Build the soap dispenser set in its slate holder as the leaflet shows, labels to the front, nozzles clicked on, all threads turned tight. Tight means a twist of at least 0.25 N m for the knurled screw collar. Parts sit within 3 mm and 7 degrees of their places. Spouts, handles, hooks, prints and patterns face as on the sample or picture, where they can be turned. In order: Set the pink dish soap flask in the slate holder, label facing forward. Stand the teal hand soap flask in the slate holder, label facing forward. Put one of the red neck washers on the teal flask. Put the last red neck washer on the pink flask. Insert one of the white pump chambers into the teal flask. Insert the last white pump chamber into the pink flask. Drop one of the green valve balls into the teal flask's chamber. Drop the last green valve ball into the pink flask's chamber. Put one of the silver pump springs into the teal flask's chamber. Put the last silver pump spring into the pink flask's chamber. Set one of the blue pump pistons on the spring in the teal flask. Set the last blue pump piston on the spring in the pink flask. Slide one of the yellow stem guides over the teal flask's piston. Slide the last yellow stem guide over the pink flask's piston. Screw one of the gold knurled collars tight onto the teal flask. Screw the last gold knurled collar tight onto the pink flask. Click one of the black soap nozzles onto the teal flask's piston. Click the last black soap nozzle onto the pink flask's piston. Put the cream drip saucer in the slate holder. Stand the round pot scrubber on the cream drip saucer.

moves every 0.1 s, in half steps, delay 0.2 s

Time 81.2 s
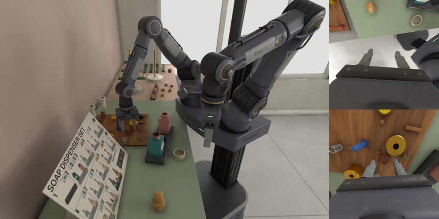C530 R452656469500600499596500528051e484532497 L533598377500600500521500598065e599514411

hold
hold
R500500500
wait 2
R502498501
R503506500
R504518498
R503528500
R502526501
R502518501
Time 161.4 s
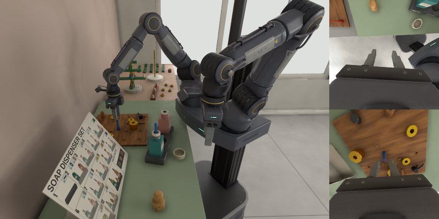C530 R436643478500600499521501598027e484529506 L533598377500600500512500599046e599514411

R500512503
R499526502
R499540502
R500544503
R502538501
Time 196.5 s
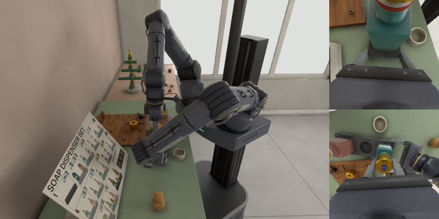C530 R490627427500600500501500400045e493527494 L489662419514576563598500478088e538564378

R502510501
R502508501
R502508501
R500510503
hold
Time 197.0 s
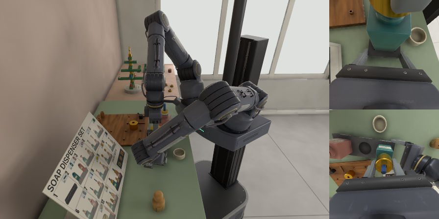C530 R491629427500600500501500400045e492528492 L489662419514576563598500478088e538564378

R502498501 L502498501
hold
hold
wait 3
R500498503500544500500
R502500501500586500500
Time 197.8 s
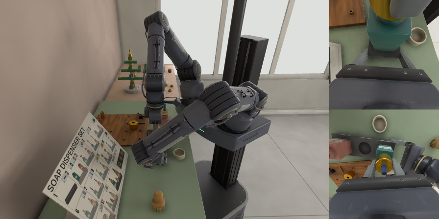C530 R491630427500600500501500400045e492528492 L489662419514576563598500478088e539564378

R502500501500608500500
R503500502500608500500
R502500501500608500500
R502500501500606500500
R502500501500610500500
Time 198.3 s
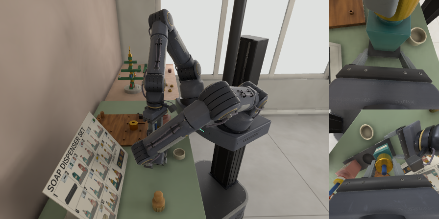C530 R490630427500600500445500416045e498526490 L489662419514576563598500478088e538564378

R502500501500608500500
R502500501500610500500
R502500501500608500500
R502500501500608500500
R502500501500608500500e542498478
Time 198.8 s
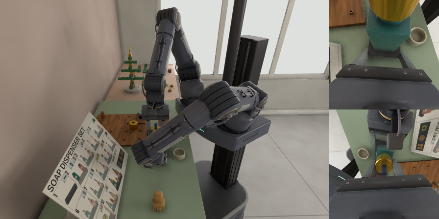C530 R490630427500600500400500508045e506523487 L489662419514576563598500478088e538564378

R502500501500608500500
R502500501500610500500
R502500501500610500500
R502500501500610500500
R500500503500610500500
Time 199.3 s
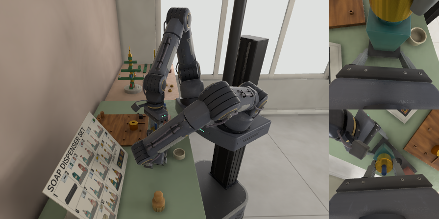C530 R490630427500600500450500587045e517522482 L489662419514576563598500478088e538564378

R500500503500608500500
R500500503500610500500
R500500503500608500500
R500500503500608500500
R502500501500610500500
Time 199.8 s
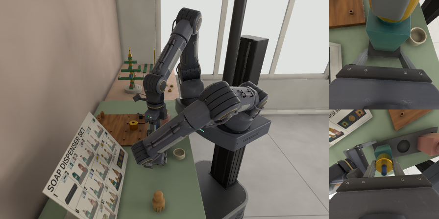C530 R490630427500600500536500593045e527523477 L489662419514576563598500478088e538564378

R502500501500610500500
R502500501500600500510
R500500503500564500508
hold
R500500503500504500500
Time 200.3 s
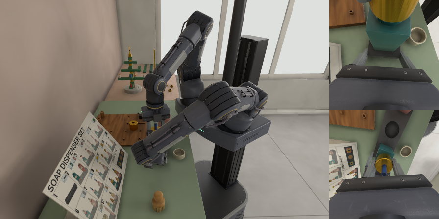C530 R490631427500600500597500523045e537527471 L489662419514576563598500478088e538564378

R502498501500492500500
R502498501500454500500e488494506
R500498503500412500500
R500500503500390500500
R500498503500388500500
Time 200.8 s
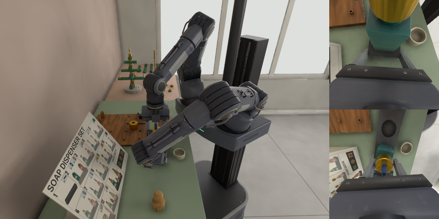C530 R490631427500600500599500515053e537527471 L489662419514576563598500478088e538564378

R500498503500386500500
R500498503498386499500
R502500501498386499500
R502498501500388500500
R502498501500388500500
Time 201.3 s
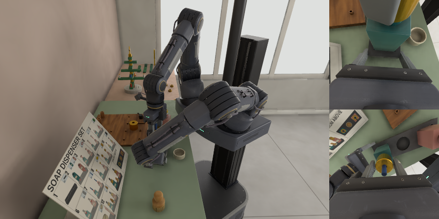C530 R490631427500600500539500592053e526523477 L489662419514576563598500478088e538564378

R500498503500384500500
R500500503500388500500
R500498503500388500500
R502498501500386500500e464504513
R502498501500386500500
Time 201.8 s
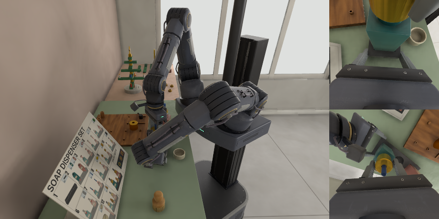C530 R490631427500600500451500587053e515522483 L489662419514576563598500478088e539564378

R503500502500384500500
R500498503500386500500
R500500503500386500500
R502498501500386500500
R502498501500388500500
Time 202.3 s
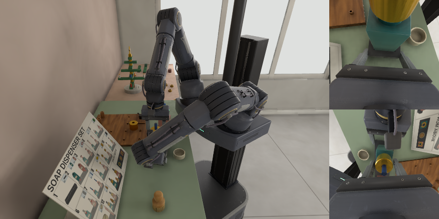C530 R490631427500600500400500494053e505524487 L489662419514576563598500478088e539564378

R502498501500386500500
R500500503500388500500
R500500503500392500500
R502500501500432500500
R503498502500474500500
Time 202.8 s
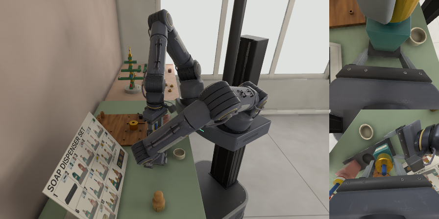C530 R490631427500600500453500412053e495527491 L489662419514576563598500478088e539564378

hold
hold
R502500501500500500482
hold
hold
hold
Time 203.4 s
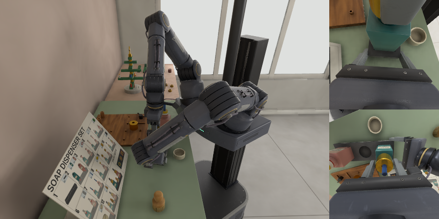C530 R490631427500600500483500402053e493528492 L489662419514576563598500478088e539564378

hold
hold
R500498503500508500500
R500498503500546500500
R500498503500588500500e531488488
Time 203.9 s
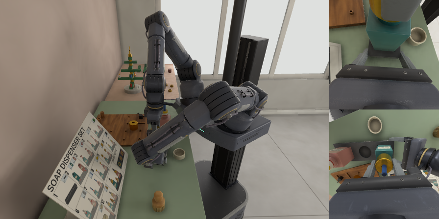C530 R490631427500600500482500402046e493528492 L489662419514576563598500478088e539564378

R502500501500608500500
R502500501500614500500
R500498503500616500500
R500498503499616502500
R500498503499614502500
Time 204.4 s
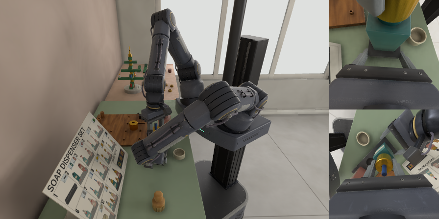C530 R490631427500600500423500437046e499525489 L489662419514576563598500478088e539564378

R502500501500616500500
R502500501500614500500
R502500501502614501500
R502498501500614500500
R500498503500616500500
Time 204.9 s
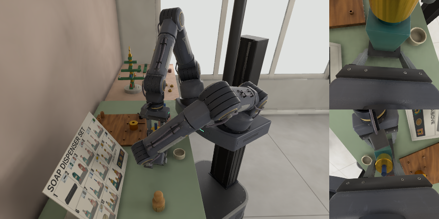C530 R490631427500600500410500543046e509523485 L489662419514576563598500478088e539564378

R500500503500616500500e546500476
R502498501502614501500
R502498501502612501500
R502500501500612500500
R500500503500612500500
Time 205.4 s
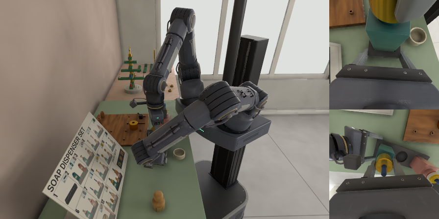C530 R490631427500600500481500598046e520523480 L489662419514576563598500478088e538564378

R502500504500612500500
R502500501500614500500
R502498501500614500500
R502498501500614500500
R502498501500606500510
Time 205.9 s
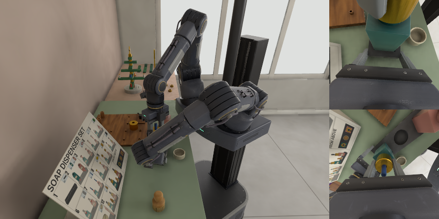C530 R490631427500600499573501568046e531525475 L489662419514576563598500478088e538564378

R502498501500568500507
R502498501500528500500
hold
R499500504500492500500
R499500504500456500500
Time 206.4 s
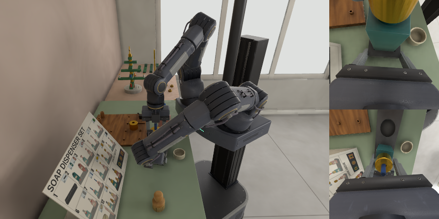C530 R491631426499600500600501503053e539528470 L489662419514576563598500478088e538564378

R500500503500416500500
R502498501500392500500
R502498501500388500500
R500498503500388500500
R500498503500388500500e458492517
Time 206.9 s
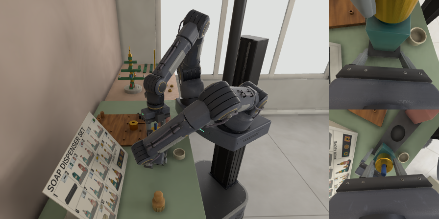C530 R490631427500600500586500550053e533525473 L489662419514576563598500478088e538564378

R500498503500388500500
R502500501500386500500
R500498503500388500500
R500498503500388500500
R503498502500390500500
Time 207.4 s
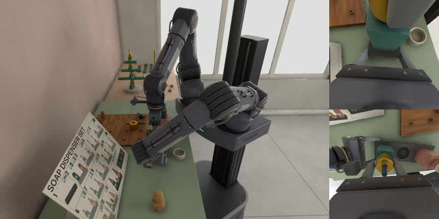C530 R490631427500600500504500600053e522523479 L489662419514576563598500478088e538564378

R503500502501390498500
R502498501500388500500
R499498502500392500500
R500500503500390500500
R502500501500388500500
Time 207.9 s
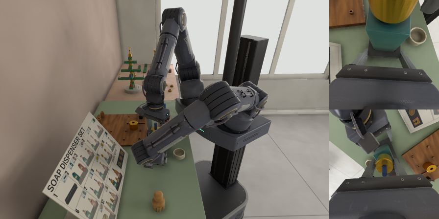C530 R490631427500600500413500549053e511523484 L489662419514576563598500478088e539564378

R502498501500390500500
R502498501500388500500e470510511
R500498503500388500500
R502498504500390500500
R500498503500388500500
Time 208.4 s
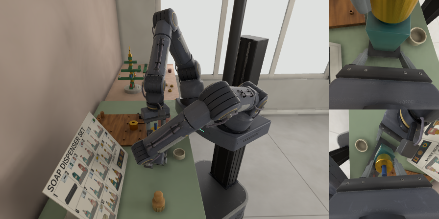C530 R490631427500600500412500453053e502525488 L489662419514576563598500478088e539564378

R502500501500388500500
R502500501500390500500
R502500501500394500500
R500500503500432500500
hold
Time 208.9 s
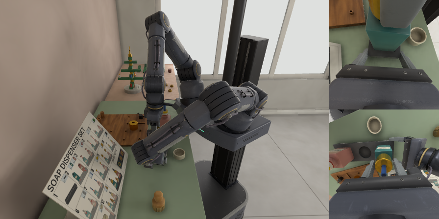C530 R490631427500600500491500400053e493528491 L489662419514576563598500478088e539564378

R503498502498496499500
hold
hold
hold
R500498503500500500482
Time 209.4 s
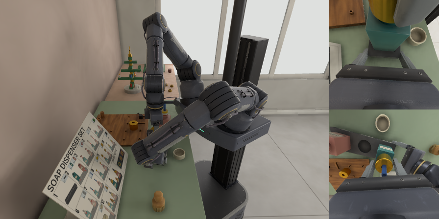C530 R490631427500600500512500401053e490529493 L489662419514576563598500478088e539564378

hold
hold
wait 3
R500500503499508502500
R500500503499546502500
R500500500500586500500
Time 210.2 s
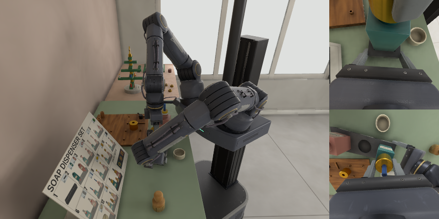C530 R490631427500600500512500401046e490529493 L489662419514576563598500478088e539564378

R500500500502608501500
R502500501502610501500
R500500503499610502500
R500500503500614500500
R500500503500610500500
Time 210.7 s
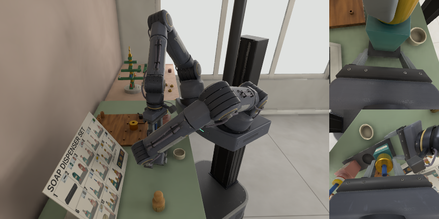C530 R490631427500600500446500416046e496527490 L489662419514576563598500478088e539564378

R500500503502610501500
R500500503502612501500e542490478
R500500503500610500500
R500500503500610500500
R500500503500612500500
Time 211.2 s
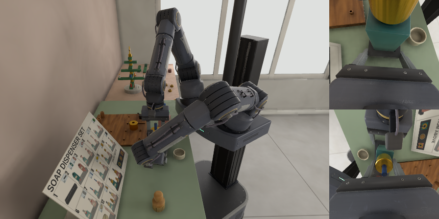C530 R490631427500600500401500511046e505524487 L489662419514576563598500478088e539564378

R500500503500610500500
R500500503500612500500
R500500503500612500500
R500500503500614500500
R500500503500612500500
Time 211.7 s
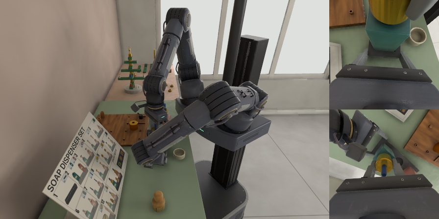C530 R490631427500600500455500589046e515522482 L489662419514576563598500478088e538564378

R500500503500610500500
R500500503500612500500
R502500501500610500500e548514473
R502500501500610500500
R502500501500610500500
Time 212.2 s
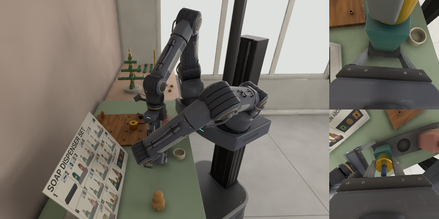C530 R490632427500600500552500586046e526523477 L489662419514576563598500478088e538564378

R500500503500610500500
R500500503500604500510
R502500501500566500507
R502500501499528502500
hold
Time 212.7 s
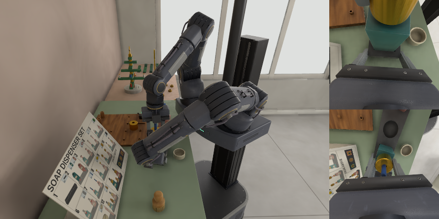C530 R490632427500600500599500515046e537528471 L489662419514576563598500478088e538564378

hold
hold
R500498503500492500500
R500498503500454500500
R500498503500414500500
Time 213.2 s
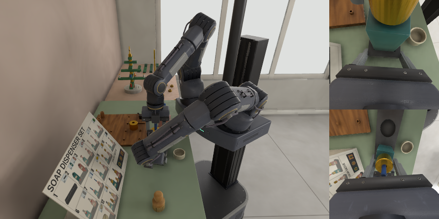C530 R490632427500600500600500503053e539528470 L489662419514576563598500478088e539564378

R500498503500392500500
R500500503500390500500
R500500503500388500500
R502498501500390500500
R502498501500390500500
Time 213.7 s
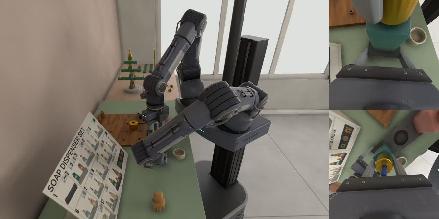C530 R490632427500600500567500575053e530525475 L489662419514576563598500478088e539564378

R500498503500390500500
R500498503500390500500
R500498503500388500500
R502498501500388500500
R502500501500388500500e465502512
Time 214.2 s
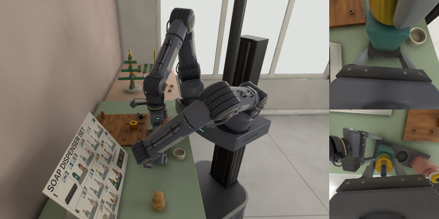C530 R490632427500600500474500597053e519523480 L489662419514576563598500478088e539564378

R502500501500390500500
R502498501500390500500
R500498503500390500500
R500498503500390500500
R502500504500388500500
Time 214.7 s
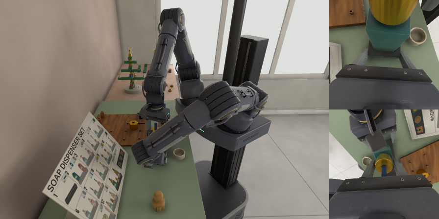C530 R490632427500600500405500530053e509523485 L489662419514576563598500478088e539564378

R502498501500388500500
R502498501500390500500
R502498501500388500500
R500500503500388500500
R500500503500390500500
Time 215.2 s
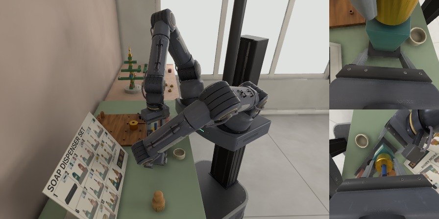C530 R490632427500600500423500436053e499525489 L489662419514576563598500478088e539564378

R502500501500388500500
R502498501500394500500
R502498501500434500500
R502500501500476500500
hold
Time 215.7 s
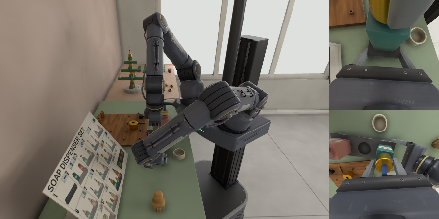C530 R490632427500600500508500400053e490529492 L489662419514576563598500479088e539564378

hold
R500498503498500499482
hold
hold
hold
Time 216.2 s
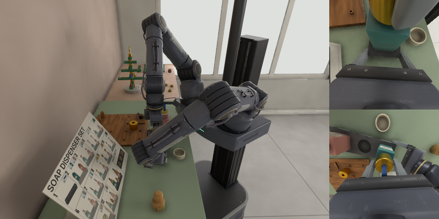C530 R490632427500600500512500401053e489530492 L489662419514576563598500479088e539564378

hold
hold
R503498502500508500500
R503500502500546500500
R503500502500588500500
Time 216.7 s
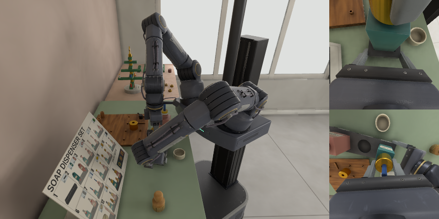C530 R490632427501600500512500401045e489530493 L489662419514576563598500479088e539564378

R503500502500612500500e539484483
R503500502500614500500
R502500501500618500500
R502500501500616500500
R502500501500614500500
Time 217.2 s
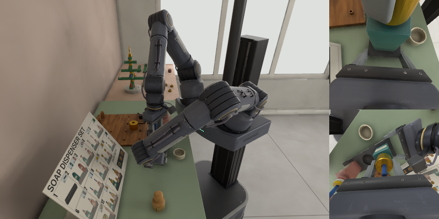C530 R490632427500600500434500424045e496526490 L489662419514576563598500479088e539564378

R502500501500616500500
R502500501500606500500
R503500500500592500500
R500500500500580500500
R500500500500568500500
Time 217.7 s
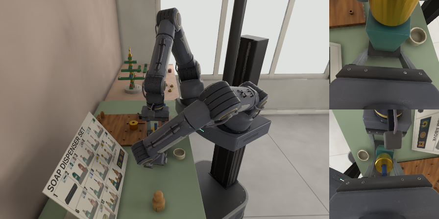C530 R490632427500600500400500505045e505524486 L489662419514576563598500478088e539564378

R502498501500500500500
hold
hold
hold
hold
